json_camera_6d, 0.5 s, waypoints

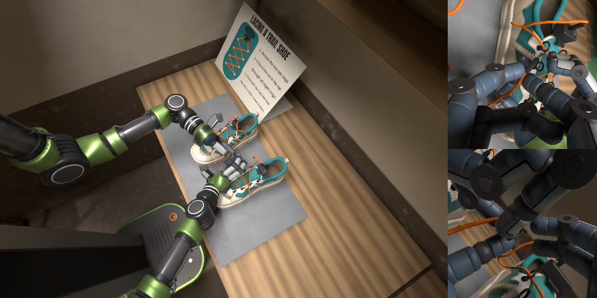R 58 24 713, 66 -74 12, 27 9 -96, 14, tips 0 -16 129, 12 15 131, -12 15 131. L 21 19 718, 71 56 43, 25 36 -90, 0, tips 0 8 145, 12 -7 145, -12 22 98. Base. Camera 800, 0 -41 -91
{"right": {"position": [0.058, 0.024, 0.713], "rotation": [-0.701, -0.665, -0.259, 0.273, 0.085, -0.958], "gripper": 0.014, "thumb": [0.000, -0.016, 0.129], "index": [0.012, 0.015, 0.131], "middle": [-0.012, 0.015, 0.131]}, "left": {"position": [0.021, 0.019, 0.718], "rotation": [0.662, -0.741, -0.117, 0.249, 0.364, -0.898], "gripper": 0.000, "thumb": [0.000, 0.008, 0.145], "index": [0.012, -0.007, 0.145], "middle": [-0.012, 0.022, 0.098]}, "base": [0.000, 0.000, 0.000]}

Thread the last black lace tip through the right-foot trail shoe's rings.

{"right": {"position": [0.056, 0.038, 0.707], "rotation": [-0.701, -0.665, -0.259, 0.273, 0.085, -0.958], "gripper": 0.014, "thumb": [0.000, -0.016, 0.129], "index": [0.012, 0.016, 0.131], "middle": [-0.012, 0.015, 0.131]}, "left": {"position": [0.021, 0.019, 0.718], "rotation": [0.661, -0.739, -0.129, 0.243, 0.374, -0.895], "gripper": 0.000, "thumb": [0.000, 0.007, 0.145], "index": [0.012, -0.005, 0.145], "middle": [-0.012, 0.021, 0.098]}, "base": [0.000, 0.000, 0.000]}
